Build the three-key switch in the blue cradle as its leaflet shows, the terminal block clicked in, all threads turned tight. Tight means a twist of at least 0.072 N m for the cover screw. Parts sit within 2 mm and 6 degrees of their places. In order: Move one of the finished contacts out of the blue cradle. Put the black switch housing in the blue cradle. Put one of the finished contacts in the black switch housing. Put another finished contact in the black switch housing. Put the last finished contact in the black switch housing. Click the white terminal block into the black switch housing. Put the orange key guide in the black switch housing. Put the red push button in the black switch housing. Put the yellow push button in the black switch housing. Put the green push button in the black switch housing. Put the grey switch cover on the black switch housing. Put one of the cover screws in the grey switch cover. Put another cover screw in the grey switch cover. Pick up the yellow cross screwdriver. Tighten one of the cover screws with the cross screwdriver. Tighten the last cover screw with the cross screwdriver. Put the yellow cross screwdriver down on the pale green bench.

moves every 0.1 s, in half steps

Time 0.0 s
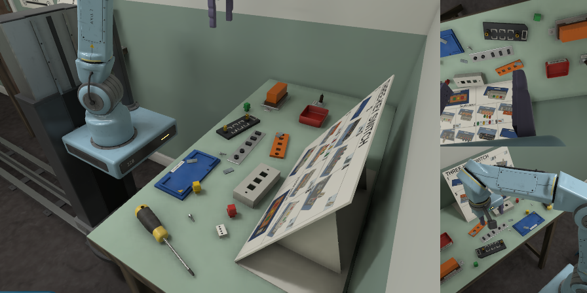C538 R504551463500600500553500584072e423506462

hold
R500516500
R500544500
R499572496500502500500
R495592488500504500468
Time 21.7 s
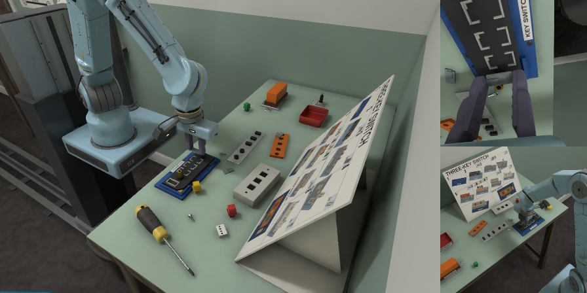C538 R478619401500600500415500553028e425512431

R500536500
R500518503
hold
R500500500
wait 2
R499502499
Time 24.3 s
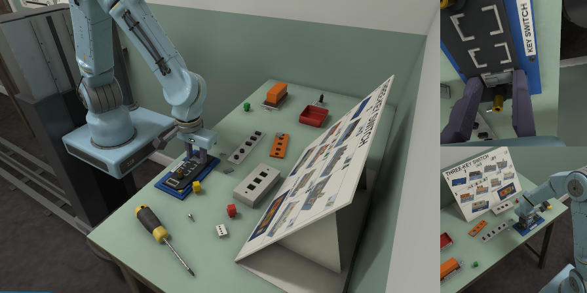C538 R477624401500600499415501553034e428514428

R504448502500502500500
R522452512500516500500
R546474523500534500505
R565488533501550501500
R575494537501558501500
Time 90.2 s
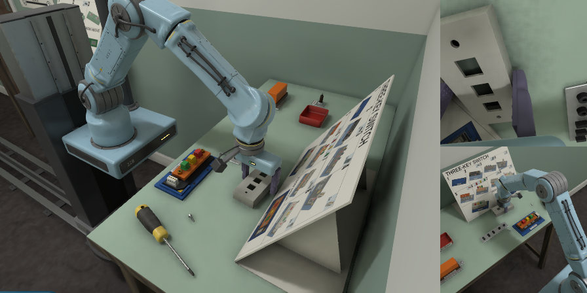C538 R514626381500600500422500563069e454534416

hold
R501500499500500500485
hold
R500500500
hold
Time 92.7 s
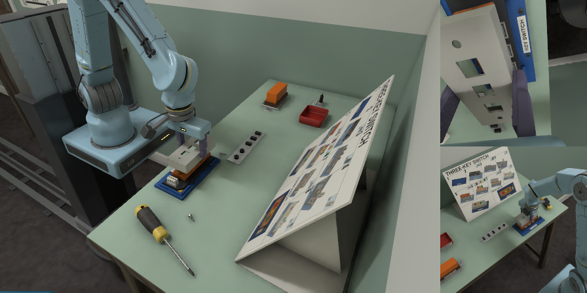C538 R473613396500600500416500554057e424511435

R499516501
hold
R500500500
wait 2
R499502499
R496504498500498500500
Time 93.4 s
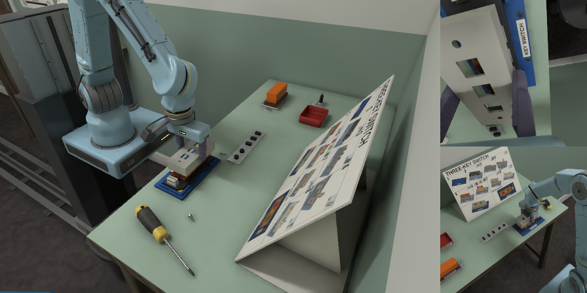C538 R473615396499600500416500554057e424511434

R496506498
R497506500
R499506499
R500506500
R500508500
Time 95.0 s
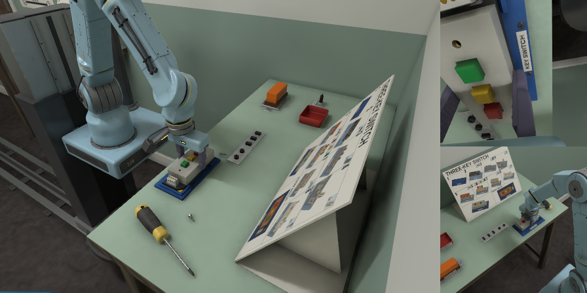C538 R472622396500600500415500553057e427513430

R500502500500500500510
R500502500500500500507
hold
hold
hold
R499498501
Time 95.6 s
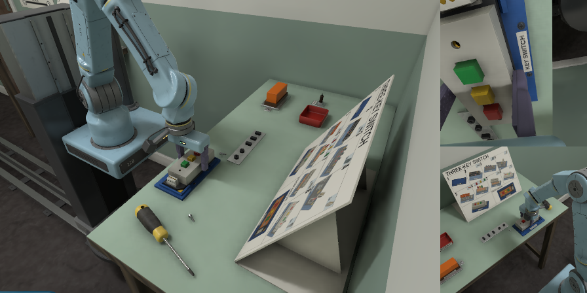C538 R472622396500600500415500553064e427513430

R499488501
R499472501
R504458504500506500500
R514452509503518497500
R526456517506534495500
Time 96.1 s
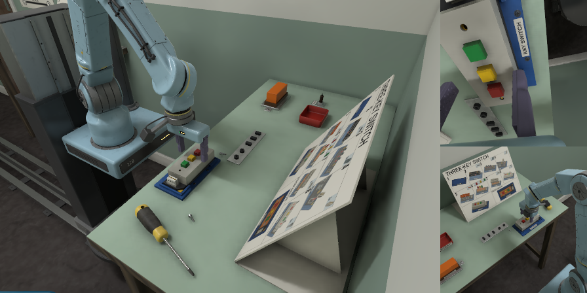C538 R473614397501600500419500558064e424511434

R536470524509550492500
R543482529510558491460
R544492530509560489460
R545496529506560489460
R545500529505558487466
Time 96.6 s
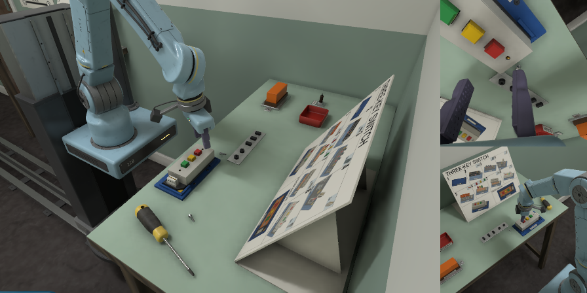C538 R484609404512599505459500591039e425510438

R547508528503560486500
R546514526503560486500
R540528523502554487500
R532544520499544490500
R521550514499530493500
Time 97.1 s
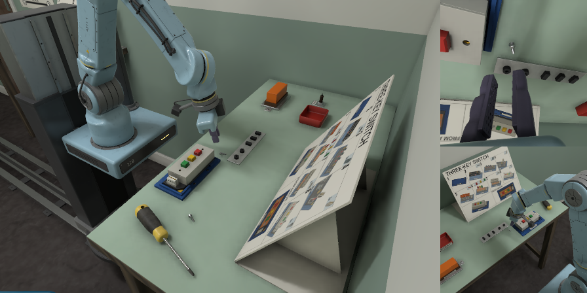C538 R496615411524597498509500600018e431511441

R508544506
R501530501
R500512500500500500500
R500502500
hold
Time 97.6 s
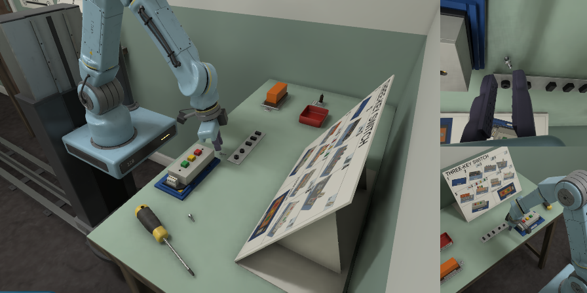C538 R497622412525597496515500599018e435513440

hold
R503516500500504500500
R504532502500508500500
R503534500
R500522500
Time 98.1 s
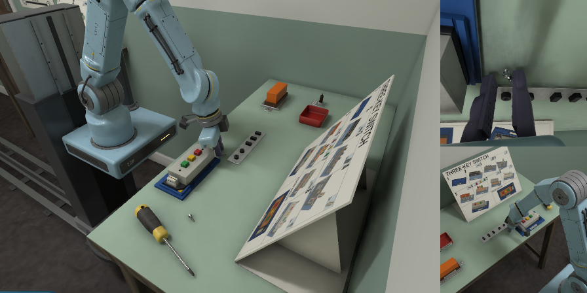C538 R497628412525597495519500598018e439515438

R500514497
R500510497
hold
hold
R499502499500500500491
R499502499500500500491
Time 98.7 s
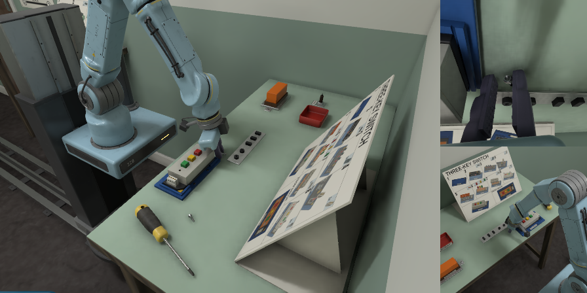C538 R497629411525597495519500598017e440516437

R500502500500500500491
R501502501500500500490
hold
hold
hold
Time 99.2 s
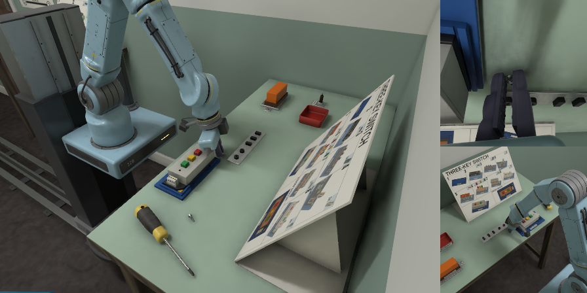C538 R497629411525597495519500598008e440516437

hold
hold
hold
R501486501
R500468500500498503500
R496450498502494511500
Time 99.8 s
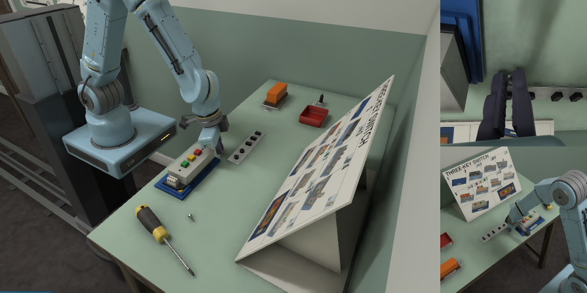C538 R497626411525597495518500598007e438515439

R492448497505490523500
R487458495504484537500
R485470495503476548500
R482480492502474555500
R479486492500474559500
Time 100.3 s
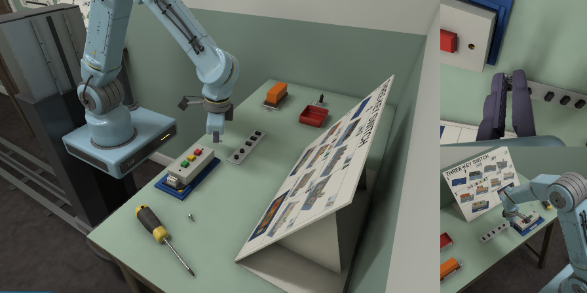C538 R494615410490600500501501600007e442516441

R479492492497474559500
R482494489496474558500
R482494489493474558500
R482494489489472559500e566540521
R484494488486472556500
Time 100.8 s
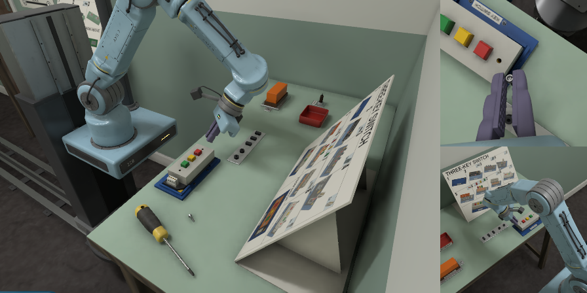C538 R489613408446583488479500598007e458525443

R485494487482474554500
R485494487481474553500
R489496488482476549500
R492502491484480539500
R495506494488486525500
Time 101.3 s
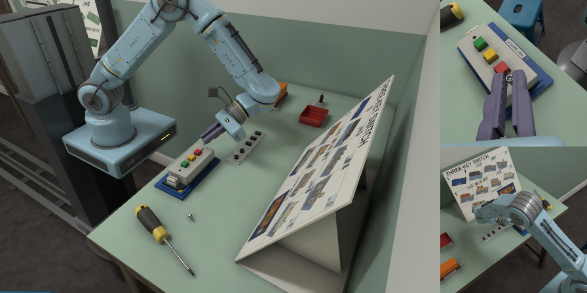C538 R485612404419543460456500590007e472535450

R497504497492494512500
R499502499498498504500
hold
R500500500
hold
R499502499
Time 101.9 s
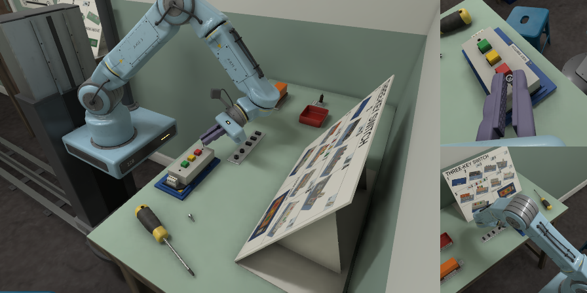C538 R485612404418538456453500588007e474537452

R497504497
R497506497
R499508496500502500500
R499506499
R500506500
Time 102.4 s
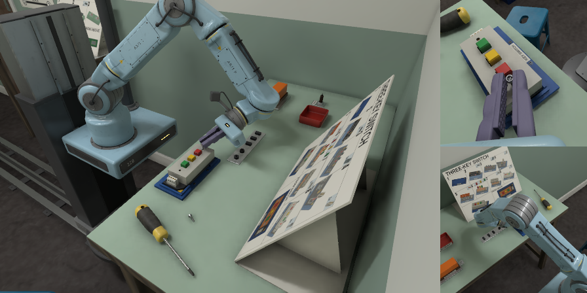C538 R484614403418538457454500589007e474538451

R500508500
R500512500
R500510500
R500508500
hold
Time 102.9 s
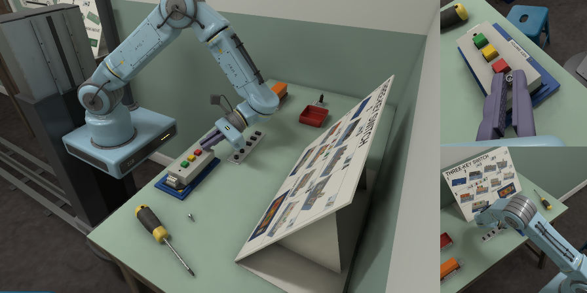C538 R484616403418538457454500589007e475539450

hold
hold
R500500500500500500510
R500500500500500500507
hold
hold
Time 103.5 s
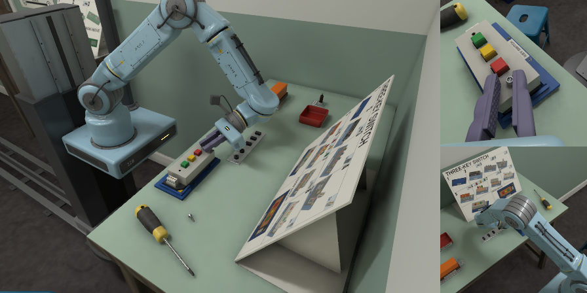C538 R484616403418538457454500589015e475539450

hold
R501500501
R501492501
R501474501
R499470496502506496500
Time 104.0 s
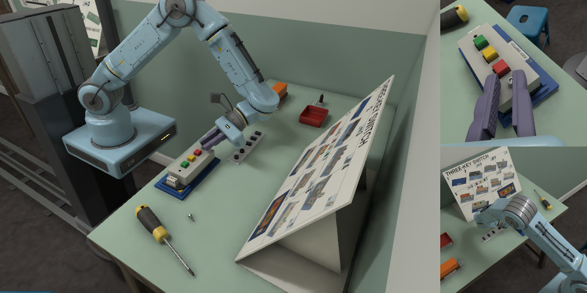C538 R484614403418538457454500589015e474538451

R496484484508518485500
R494498470511530474500
R492502461512538465500
R492504459509544459503
R492506456508546458500
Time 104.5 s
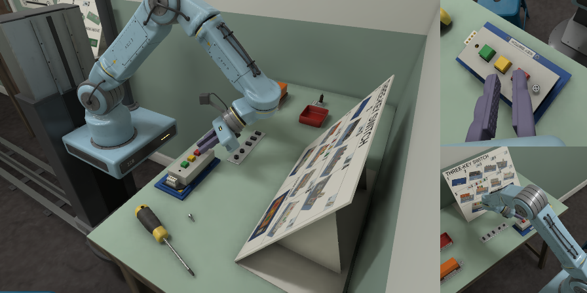C538 R483612395423561485481500598015e467534439

R495506456503546456500
R498504453501546456500
R498504453496546457500
R498506450492546456500
R498506450488546457500
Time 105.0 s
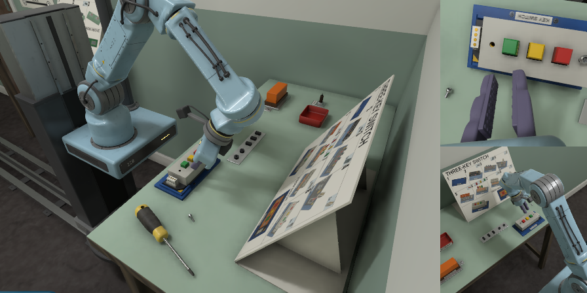C538 R482614383453588511524500597018e456529426

R498504450485546460500
R500504449482544462500
R498504448478544461500
R498506445475544463500
R497508443472546466500
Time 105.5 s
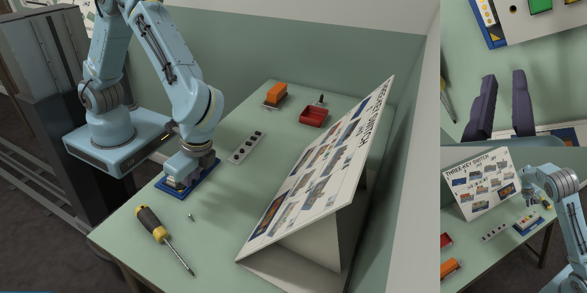C538 R482615368492600506562500578018e445524423

R497510446470544470500
R494514449471540475500
R496520460474532480500
R498528474484520488500
R499526490493508495500
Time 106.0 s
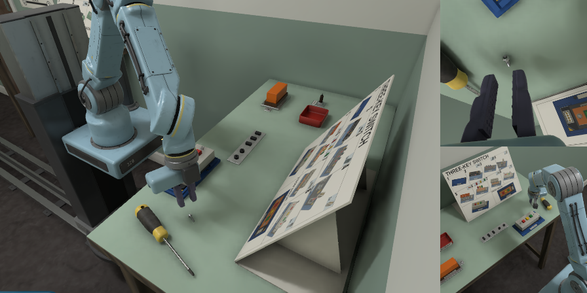C538 R481620356512598482585500553018e443523423

R499516496497502500500
hold
hold
hold
R500516497500496500500
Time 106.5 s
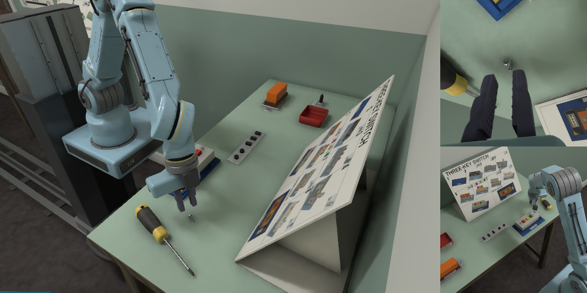C538 R481622356512597481585500552018e444523422

R502532493500494500500
R500532494500496500500
R500522500
R497514500
R499510499
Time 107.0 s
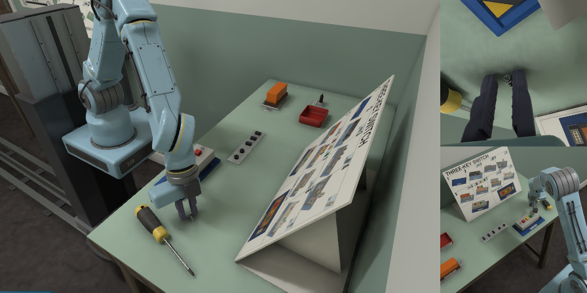C538 R481629355512597481584500555018e445526419

R499504499
hold
R500502500500498500482
hold
hold
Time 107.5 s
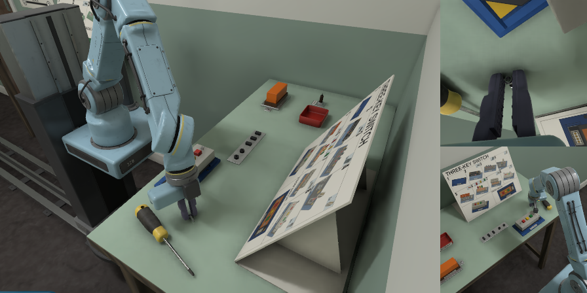C538 R481629355513597481583500556008e445526418

hold
hold
hold
hold
hold
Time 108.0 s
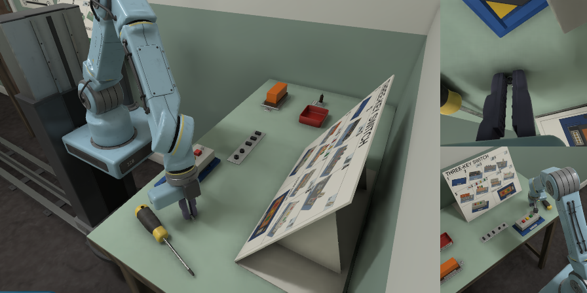C538 R481629355513597481583500556007e445526418

R500484500
R499466501501502501500
R495448510510504508500
R494444517523508514500
R490456525536510521500e502506490
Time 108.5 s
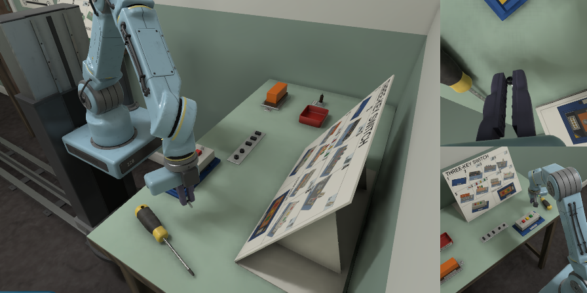C538 R480618357505600492585500552007e444524422

R489472532544512525500e503518470
R486482535548514526500e506526459
R484486536551514526500e504534448
R486490538554514527500e494538437
R487492539558516525500e489544429
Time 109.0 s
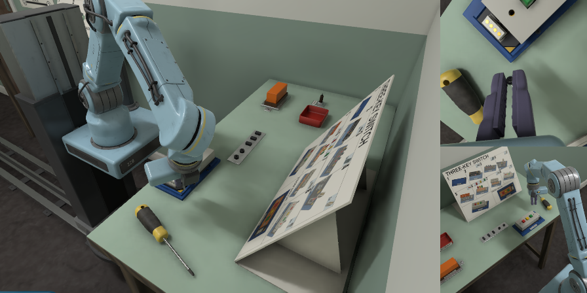C538 R476613367483591538591500541007e444531410

R485492540560516524500e496550433
R487492542561516523500e500554441
R490492542566518521500
R490494539564518520500
R491498535560516516500
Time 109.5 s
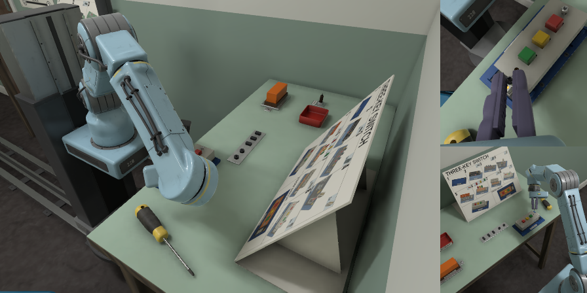C538 R473611378478552583597500526007e443544395

R493504528545512511500
R495510515529508506500
R500506508515504502500
hold
hold
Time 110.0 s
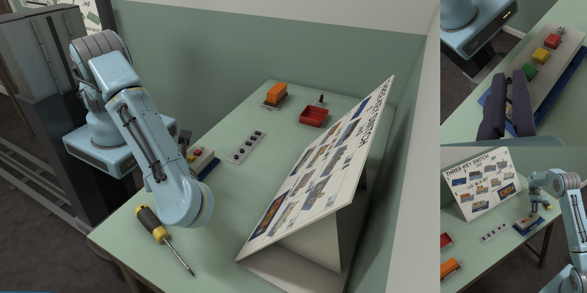C538 R472612381481534592598499521007e440551388

hold
hold
R501502501499498501500
R503504503
R504504504
R503504503
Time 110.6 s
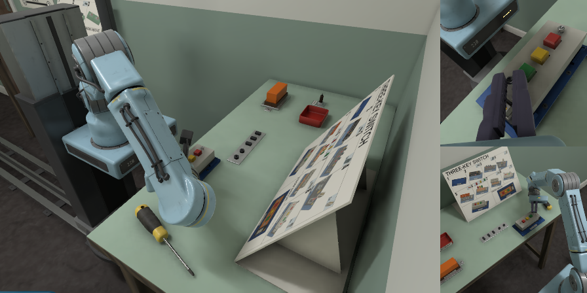C538 R473613382480535592598500522007e441551388

R501504501
R500506500
R500506500
hold
R499502501
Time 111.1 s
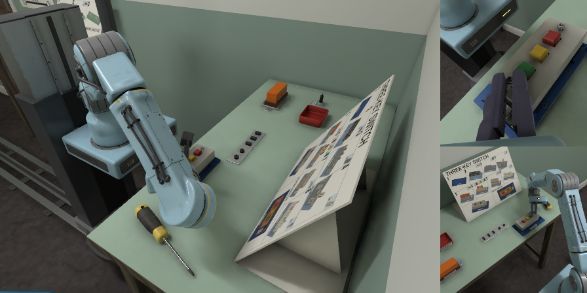C538 R473614382480535592598500522007e441551388

R499502501
R500506503
R501508501
R500508500
R500506500
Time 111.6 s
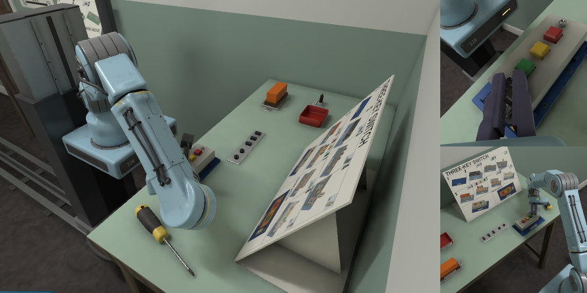C538 R473616382480535592598500522007e442552388

R500504500
hold
hold
hold
R500500500499500501510
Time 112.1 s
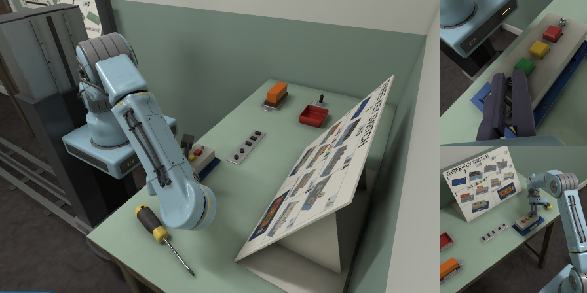C538 R473616382480535592598500522007e442552388

R500500500499500501507
hold
hold
hold
hold
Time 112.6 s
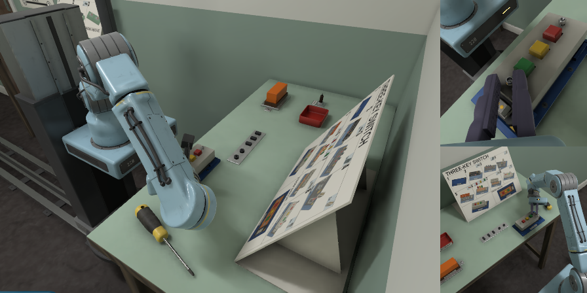C538 R473616382480535591598501522015e442552388

R501496499
R501480499
R500468497500504500500
R497476494500520500500
R495490488499536499500
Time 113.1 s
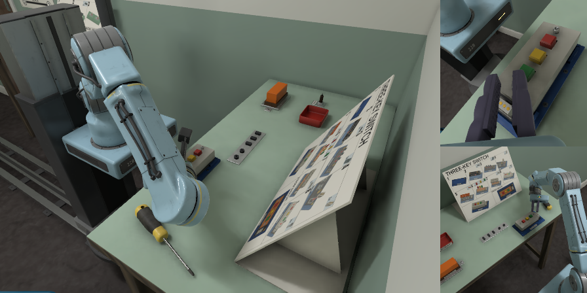C538 R472611381489535593599501511015e440549389

R491496484497552500500
R491498481497560500531
R490500477496564501500e503472524
R490500477496564501500e507474526
R488500475496564501500e507476526
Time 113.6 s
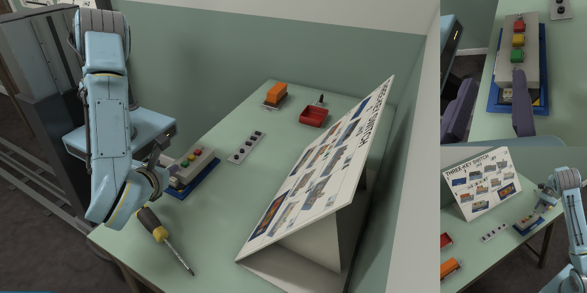C538 R470611376541538583590501456046e440542395

R487500474497562503500
R489500473497564503500
R487500471497564503500
R486500470497564503500
R484500471497562503500e527492530
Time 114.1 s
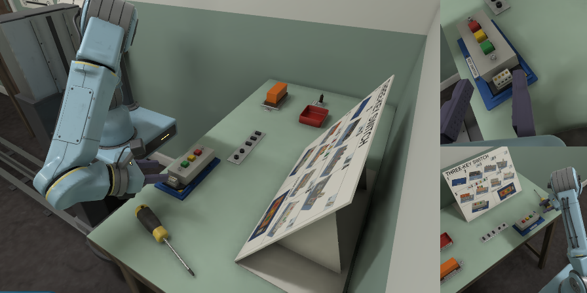C538 R466611368579541545549501413046e443537402

R484500471498564504500
R483502469498564504500
R480502469498564504500
R480502469498562504500
R480502469500562503500e561524537
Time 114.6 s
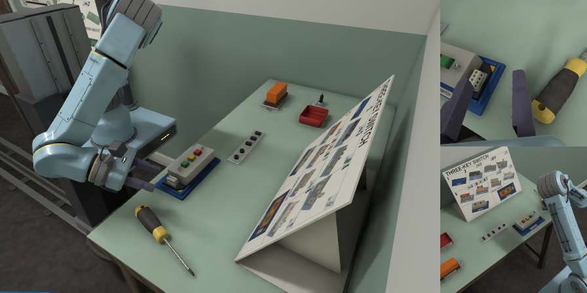C538 R461612359589545492491501400046e454537411

R477504469500564503500
R477506469501564504500
R476506471501564504500
R474506472501560504500
R477508475500556503500
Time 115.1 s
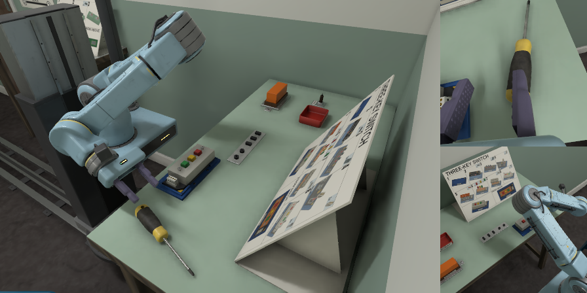C538 R453613351568548445437501422046e475551423

R484514482500540500500e564580528
R491518490500526500500e542562516
R495514494
hold
hold
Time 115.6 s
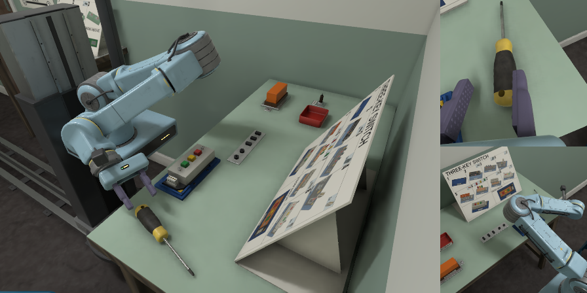C538 R451615349559548435425501433046e484563427

hold
R502518496
R500532492501502501500
R500538492
R502534496499500501500
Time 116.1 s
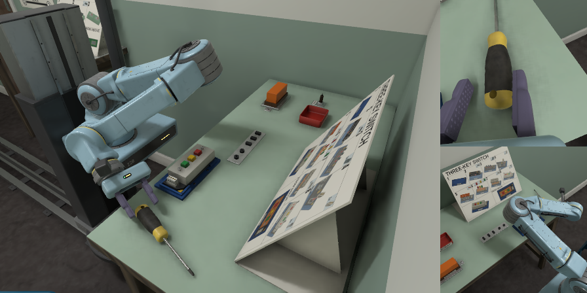C538 R452622348558549434425500434046e485567424

R501530499
R500524500
R503514503
R504504504
hold
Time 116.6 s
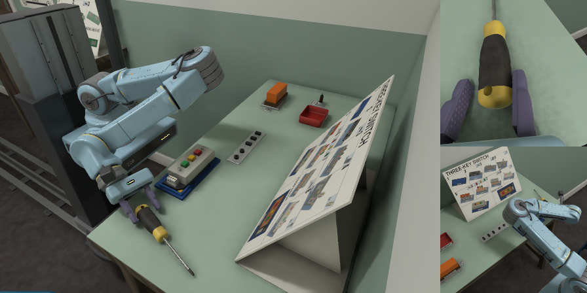C538 R452626348558548434425500434046e486571423

R501500501
R503500500500500500482
Re504508502
hold
hold
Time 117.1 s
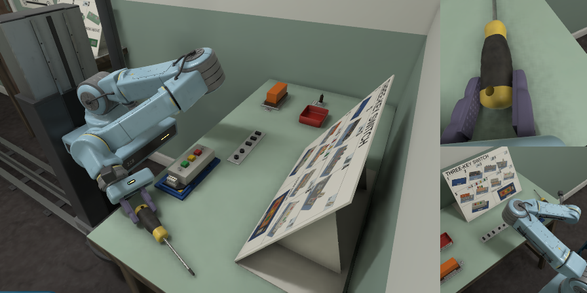C538 R453626348558548434425500434033e487572424

hold
hold
R497500500500498500493
R483502502500492500500
R469502504500482500500
